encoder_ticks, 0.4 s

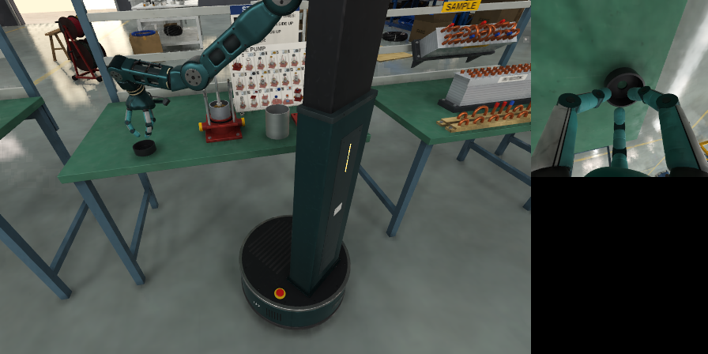R joints -35 46 54 -24 -102 -87, 518 307 849, -13 25 -96, -45 85 28, 30, tips 0 -23 153, 20 12 152, -20 12 152. Torso joints 655. Base. Camera -457 630 1328, 56 -56 -62, -72 -69 -3
1644,2574,2661,1771,887,1054,30,0,-23,153,20,12,152,-20,12,152,655,0,0,2048

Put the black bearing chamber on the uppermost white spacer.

1646,2574,2647,1772,899,1058,29,0,-23,153,19,11,152,-19,12,153,656,0,0,2048
